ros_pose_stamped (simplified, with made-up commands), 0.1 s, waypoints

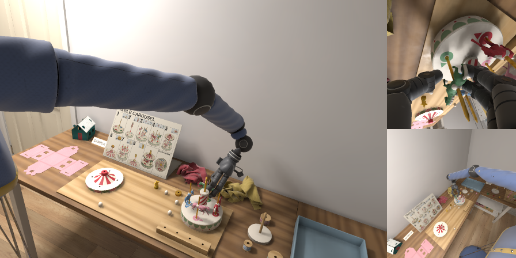R 834 -302 865, -51 22 -83, -75 -58 31, 31, tips 0 -27 176, 15 26 178, -15 26 178. Base. Camera 16 -803 1645, 71 54 -45, 64 -76 10
pose: {position: {x: 0.8345, y: -0.3019, z: 0.8646}, orientation: {x: 0.840, y: -0.457, z: -0.291, w: 0.028}}
gripper: {position: 0.0310}
thumb: {thumb_x: 0.0000, thumb_y: -0.0273, thumb_z: 0.1762}
index: {index_x: 0.0152, index_y: 0.0259, index_z: 0.1781}
middle: {middle_x: -0.0152, middle_y: 0.0265, middle_z: 0.1780}
base: {forward: 0.0000, left: 0.0000, turn_left: 0.000}

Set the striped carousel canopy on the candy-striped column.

pose: {position: {x: 0.8375, y: -0.3059, z: 0.8705}, orientation: {x: 0.841, y: -0.456, z: -0.288, w: 0.025}}
gripper: {position: 0.0308}
thumb: {thumb_x: 0.0000, thumb_y: -0.0275, thumb_z: 0.1762}
index: {index_x: 0.0152, index_y: 0.0259, index_z: 0.1779}
middle: {middle_x: -0.0152, middle_y: 0.0269, middle_z: 0.1782}
base: {forward: 0.0000, left: -0.0001, turn_left: -0.001}
